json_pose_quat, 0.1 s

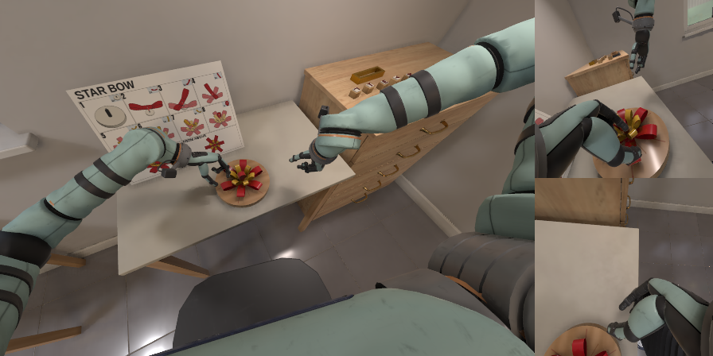R 420 -189 130, 49 56 -67, -24 -65 -72, 14, tips 13 20 105, 13 58 105, 5 36 62. L 437 37 95, -37 -26 -89, -46 88 -7, 18, tips 13 -18 104, 13 -61 106, 6 -37 62. Base. Camera 133 -18 552, 51 -15 -84, -23 -97 3
{"right": {"position": [0.420, -0.189, 0.130], "rotation": [0.361, -0.887, 0.215, -0.190], "gripper": 0.014, "thumb": [0.013, 0.020, 0.105], "index": [0.013, 0.058, 0.105], "middle": [0.005, 0.036, 0.062]}, "left": {"position": [0.437, 0.037, 0.095], "rotation": [0.213, 0.225, -0.947, 0.085], "gripper": 0.018, "thumb": [0.013, -0.018, 0.104], "index": [0.013, -0.061, 0.106], "middle": [0.006, -0.037, 0.062]}, "base": [0.000, 0.000, 0.000]}

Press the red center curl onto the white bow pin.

{"right": {"position": [0.420, -0.190, 0.130], "index": [0.013, 0.057, 0.105], "middle": [0.005, 0.037, 0.062]}, "left": {"position": [0.425, 0.063, 0.093], "rotation": [0.253, 0.270, -0.922, 0.117], "thumb": [0.013, -0.017, 0.104], "middle": [0.005, -0.037, 0.062]}}
